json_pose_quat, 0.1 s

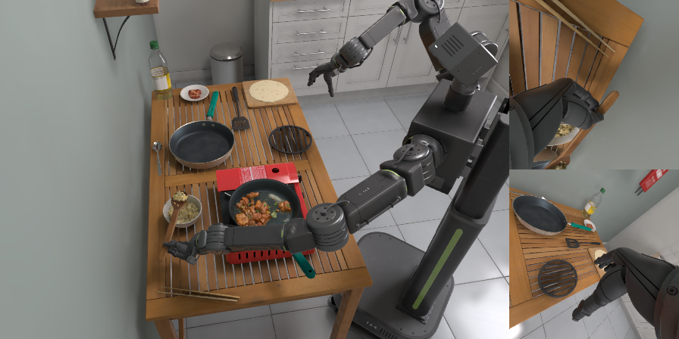R 486 -25 301, 0 0 -100, 98 -18 0, 81, tips 13 -10 103, 18 89 104, 3 90 105, -11 90 102, -24 88 86. L 579 692 105, 96 26 -5, 3 6 100, 0, tips 13 -31 104, 18 -42 104, 4 -42 105, -9 -41 102, -23 -72 92. Camera -32 1091 1108, 42 -57 -71, -81 -58 -1
{"right": {"position": [0.486, -0.025, 0.301], "rotation": [0.000, -0.766, -0.642, 0.001], "gripper": 0.081, "thumb": [0.013, -0.010, 0.103], "index": [0.018, 0.089, 0.104], "middle": [0.003, 0.090, 0.105], "ring": [-0.011, 0.090, 0.102], "little": [-0.024, 0.088, 0.086]}, "left": {"position": [0.579, 0.692, 0.105], "rotation": [0.432, 0.424, 0.586, 0.539], "gripper": 0.000, "thumb": [0.013, -0.031, 0.104], "index": [0.018, -0.042, 0.104], "middle": [0.004, -0.042, 0.105], "ring": [-0.009, -0.041, 0.102], "little": [-0.023, -0.072, 0.092]}}

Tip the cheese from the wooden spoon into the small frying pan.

{"left": {"position": [0.565, 0.686, 0.139], "rotation": [0.436, 0.430, 0.576, 0.541], "thumb": [0.016, -0.069, 0.081], "index": [0.016, -0.022, 0.092], "middle": [0.004, -0.027, 0.095], "ring": [-0.009, -0.035, 0.099]}}
